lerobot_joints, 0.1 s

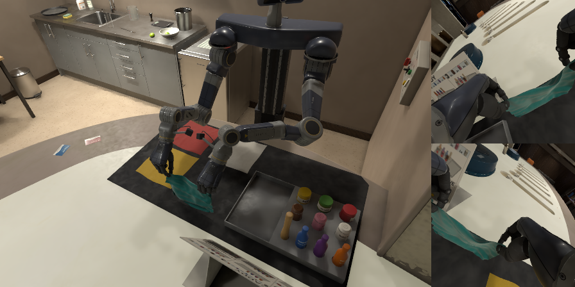R joints 22 37 -18 85 14 -82 9, 606 -251 174, 3 12 -99, 99 -13 2, 0, tips 17 39 124, 19 53 124, 7 45 63, -11 43 56, -22 42 51. L joints 0 67 -67 60 35 -65 50, 632 -78 175, 0 -12 -99, -99 16 -2, 0, tips 17 -40 123, 18 -54 124, 6 -45 63, -10 -43 56, -22 -42 51. Torso joints 791. Base. Camera 1193 233 989, -67 -31 -67, -38 92 -4
{"right_j1.pos": 21.7, "right_j2.pos": 37.2, "right_j3.pos": -18.0, "right_j4.pos": 85.5, "right_j5.pos": 14.2, "right_j6.pos": -82.0, "right_j7.pos": 9.4, "right_grip.pos": 0, "right_thumb_x.pos": 17.0, "right_thumb_y.pos": 38.9, "right_thumb_z.pos": 123.7, "right_index_x.pos": 19.0, "right_index_y.pos": 52.7, "right_index_z.pos": 124.5, "right_middle_x.pos": 6.5, "right_middle_y.pos": 45.1, "right_middle_z.pos": 62.6, "right_ring_x.pos": -10.5, "right_ring_y.pos": 42.6, "right_ring_z.pos": 56.0, "right_little_x.pos": -21.9, "right_little_y.pos": 41.9, "right_little_z.pos": 50.9, "left_j1.pos": -0.1, "left_j2.pos": 67.3, "left_j3.pos": -67.0, "left_j4.pos": 59.6, "left_j5.pos": 35.3, "left_j6.pos": -65.3, "left_j7.pos": 49.9, "left_grip.pos": 0, "left_thumb_x.pos": 16.5, "left_thumb_y.pos": -40.5, "left_thumb_z.pos": 123.1, "left_index_x.pos": 18.4, "left_index_y.pos": -54.2, "left_index_z.pos": 124.4, "left_middle_x.pos": 6.3, "left_middle_y.pos": -45.0, "left_middle_z.pos": 62.6, "left_ring_x.pos": -10.4, "left_ring_y.pos": -42.6, "left_ring_z.pos": 55.8, "left_little_x.pos": -21.8, "left_little_y.pos": -42.2, "left_little_z.pos": 50.7, "t1.pos": 791.0, "forward.pos": 0.0, "left.pos": 0.0, "turn_left.pos": 0.0}

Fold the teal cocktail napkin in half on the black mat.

{"right_j1.pos": 21.7, "right_j2.pos": 37.2, "right_j3.pos": -18.0, "right_j4.pos": 85.5, "right_j5.pos": 14.2, "right_j6.pos": -82.0, "right_j7.pos": 9.4, "right_grip.pos": 0, "right_thumb_x.pos": 17.3, "right_thumb_y.pos": 54.4, "right_thumb_z.pos": 117.6, "right_index_x.pos": 19.8, "right_index_y.pos": 39.1, "right_index_z.pos": 118.4, "right_middle_x.pos": 6.5, "right_middle_y.pos": 44.8, "right_middle_z.pos": 63.3, "right_ring_x.pos": -10.6, "right_ring_y.pos": 42.4, "right_ring_z.pos": 55.9, "right_little_x.pos": -21.4, "right_little_y.pos": 41.9, "right_little_z.pos": 50.8, "left_j1.pos": -0.1, "left_j2.pos": 67.3, "left_j3.pos": -67.0, "left_j4.pos": 59.6, "left_j5.pos": 35.3, "left_j6.pos": -65.3, "left_j7.pos": 49.9, "left_grip.pos": 0, "left_thumb_x.pos": 17.3, "left_thumb_y.pos": -55.2, "left_thumb_z.pos": 117.2, "left_index_x.pos": 19.4, "left_index_y.pos": -40.4, "left_index_z.pos": 118.4, "left_middle_x.pos": 6.3, "left_middle_y.pos": -45.0, "left_middle_z.pos": 62.5, "left_ring_x.pos": -10.7, "left_ring_y.pos": -42.8, "left_ring_z.pos": 55.6, "left_little_x.pos": -21.3, "left_little_y.pos": -42.2, "left_little_z.pos": 50.5, "t1.pos": 791.0, "forward.pos": 0.1, "left.pos": -0.1, "turn_left.pos": 0.0}
